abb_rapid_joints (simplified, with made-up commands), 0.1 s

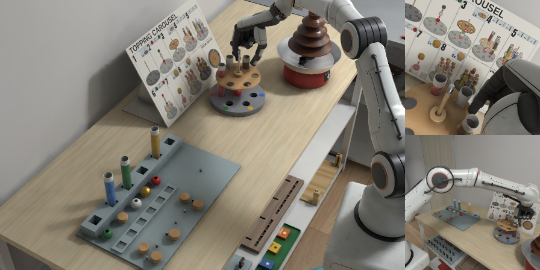R joints 50 44 63 21 66 -74, 636 -477 144, 3 18 -98, 99 -14 1, 20, tips 21 37 177, 22 96 178, 9 62 102, -14 58 89, -30 54 81. Torso joints 420. Base. Camera 114 1178 1290, 29 -70 -66, -92 -39 0
MoveAbsJ [50.5,44.0,62.6,20.8,65.5,-74.2], v10, fine, tool0;
g_MoveTo 20.3;
Set_thumb [21.4,37.2,176.5];
Set_index [21.6,95.9,178.1];
Set_middle [9.2,61.7,101.6];
Set_ring [-13.7,57.5,88.7];
Set_little [-30.0,54.4,80.5];
Set_torso [419.6];
Set_base [0.0,0.0,0.0];

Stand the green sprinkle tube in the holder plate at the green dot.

MoveAbsJ [50.5,44.1,62.5,20.7,65.6,-74.2], v10, fine, tool0;
g_MoveTo 20.7;
Set_thumb [21.5,37.0,176.6];
Set_index [21.5,94.5,178.0];
Set_middle [8.8,62.1,104.3];
Set_ring [-13.7,57.6,90.8];
Set_little [-29.8,54.2,82.2];
Set_base [-0.1,-0.2,0.0];
